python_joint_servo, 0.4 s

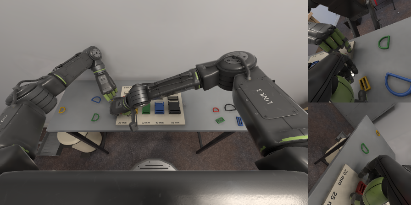R joints 82 5 -110 99 53 -38 20, 367 153 26, 21 -1 -98, 2 100 -1, 22, tips 15 23 124, 14 76 126, 6 44 74, -10 40 66, -22 39 59. L joints 64 31 -68 54 97 -108 -128, 473 243 18, -3 -1 -100, 88 48 -3, 23, tips 17 -20 106, 17 -73 107, 6 -43 75, -10 -40 66, -21 -39 60. Torso joints 414. Base. Head 0 57. Camera 93 2 569, 54 0 -84, 0 -100 0
right.servo_j([1.432, 0.084, -1.922, 1.729, 0.933, -0.659, 0.344])
right.gripper.move(0.022)
right.move_thumb(0.015, 0.023, 0.124)
right.move_index(0.014, 0.076, 0.126)
right.move_middle(0.006, 0.044, 0.074)
right.move_ring(-0.010, 0.040, 0.066)
right.move_little(-0.022, 0.039, 0.059)
left.servo_j([1.117, 0.538, -1.193, 0.946, 1.699, -1.888, -2.231])
left.gripper.move(0.023)
left.move_thumb(0.017, -0.020, 0.106)
left.move_index(0.017, -0.073, 0.107)
left.move_middle(0.006, -0.043, 0.075)
left.move_ring(-0.010, -0.040, 0.066)
left.move_little(-0.021, -0.039, 0.060)
torso.move(0.414)
base.move(0.000, 0.000, 0.000)
head.move(-0.001, 1.002)

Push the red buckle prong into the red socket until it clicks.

right.servo_j([1.455, 0.078, -1.938, 1.666, 1.034, -0.596, 0.240])
right.gripper.move(0.011)
right.move_thumb(0.015, 0.029, 0.124)
right.move_index(0.015, 0.064, 0.126)
right.move_little(-0.021, 0.039, 0.059)
left.servo_j([1.117, 0.538, -1.193, 0.948, 1.699, -1.887, -2.229])
left.move_ring(-0.010, -0.040, 0.067)
left.move_little(-0.021, -0.039, 0.059)
